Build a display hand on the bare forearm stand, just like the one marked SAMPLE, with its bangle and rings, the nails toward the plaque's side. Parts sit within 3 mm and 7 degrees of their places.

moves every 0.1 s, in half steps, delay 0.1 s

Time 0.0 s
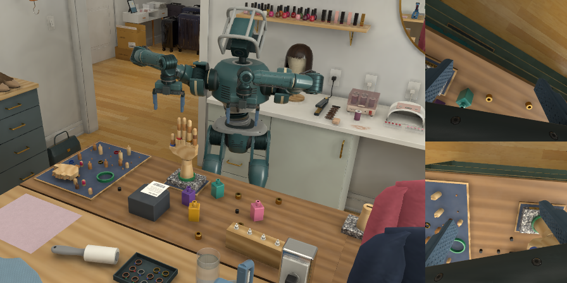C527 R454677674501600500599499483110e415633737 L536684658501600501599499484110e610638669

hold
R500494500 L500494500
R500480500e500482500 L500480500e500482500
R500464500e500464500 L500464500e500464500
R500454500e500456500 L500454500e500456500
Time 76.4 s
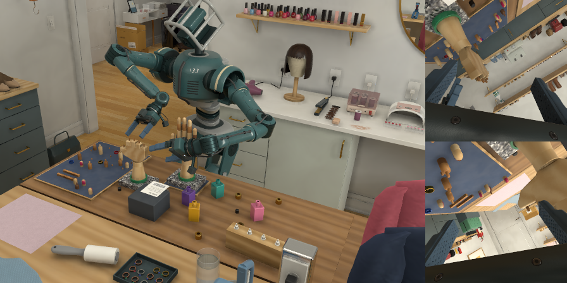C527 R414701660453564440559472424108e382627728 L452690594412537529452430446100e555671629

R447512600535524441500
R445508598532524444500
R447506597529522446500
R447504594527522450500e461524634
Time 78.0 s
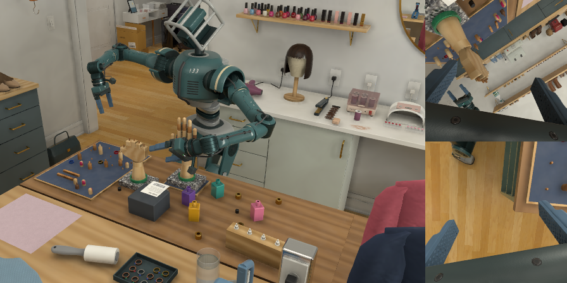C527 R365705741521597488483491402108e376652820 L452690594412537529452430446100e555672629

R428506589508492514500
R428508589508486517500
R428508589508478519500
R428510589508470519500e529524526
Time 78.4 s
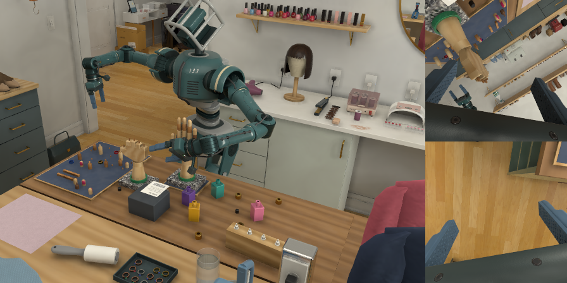C527 R353706757513599493490494401108e382656827 L452690594412537529452430446100e555672629

R433512580507470518500
R445516565506472513500
R464516544505478509500
R482508519
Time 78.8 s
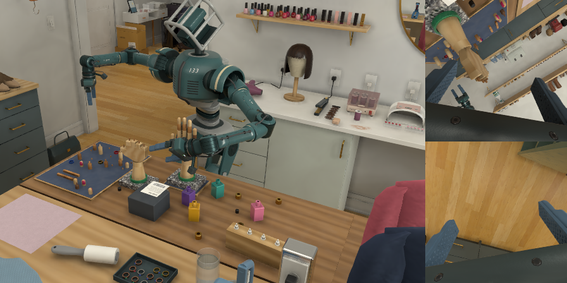C527 R339709776502600499514499401108e387660832 L452690594412537529452430446100e555672629

R494502505503498503500
hold
hold
B500500503
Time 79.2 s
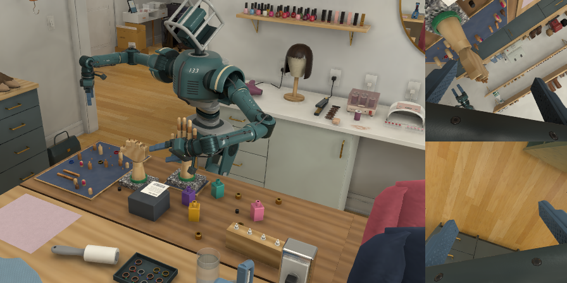C527 R337710777500600500517500401108e387660832 L452690594412537529452430446100e555672629

B500499511
B499498522
L500500500 B499496533
B499495544
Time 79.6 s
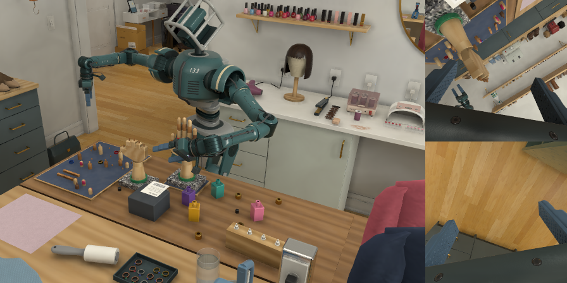C527 R336710772500600500520501402108e384660829 L457690593411537526454430445100e559672632

B499495554
B498495562
B498494568
B498493573
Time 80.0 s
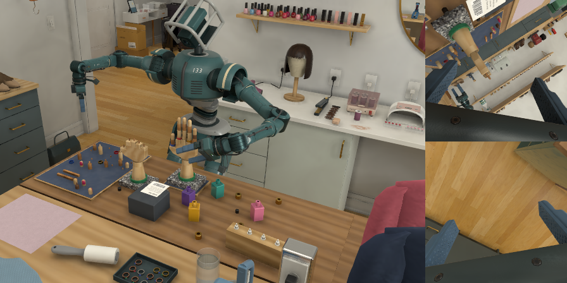C527 R332710750500600501535501406108e371660813 L480690591408537512463430438100e575671646

B498492576
R500500500 B498492577
B499493577
B499493575
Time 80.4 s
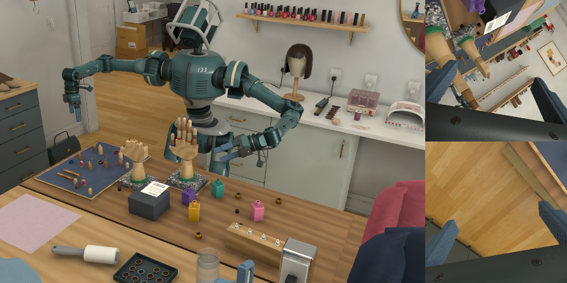C527 R333710717500600501555501417108e357660787 L513690596408537491478430432100e593671670

B498493571
B498494566
B499495559
B499495550
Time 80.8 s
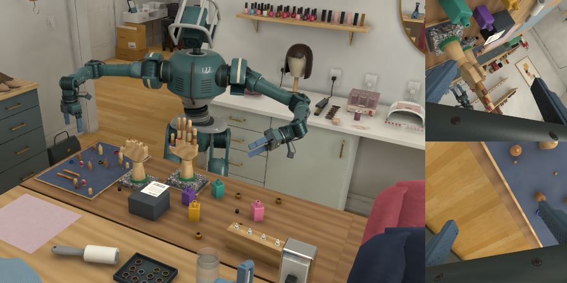C527 R343710683500600500574501432108e348660754 L546690609413537469495430429100e607671703

B499496539
B499497529
B499498518
hold
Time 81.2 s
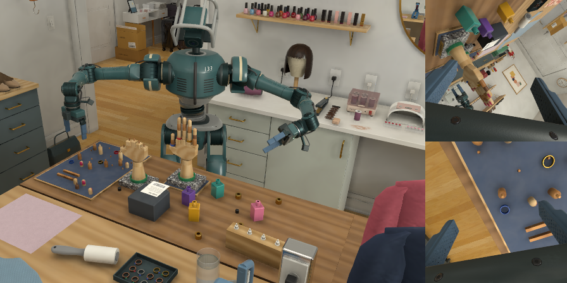C527 R350710668499600500581501441108e347660742 L560690617417537460503430428100e609672715

hold
hold
hold
hold
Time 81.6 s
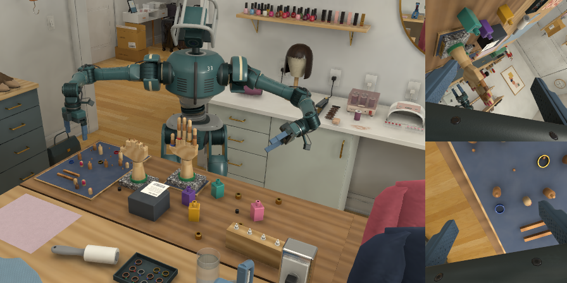C527 R350710668499600500581501441108e347660742 L560690617417537459504430428100e609672715

R519488498500510500460
R541478493500520500460
R568486486500526500460
R587504481500532500460
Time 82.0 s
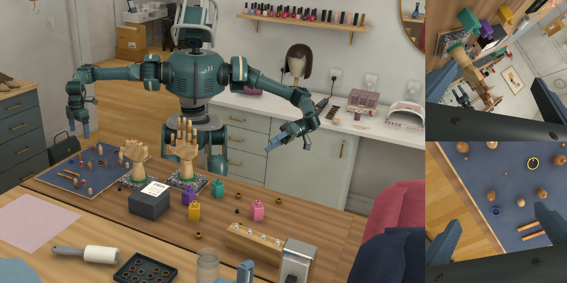C527 R359707666499600500573501432089e347658739 L560690617417537459504430428100e609672715

R595520480500534500460
R595528480499534498460
R593532482499536498460
R591536483500536497467
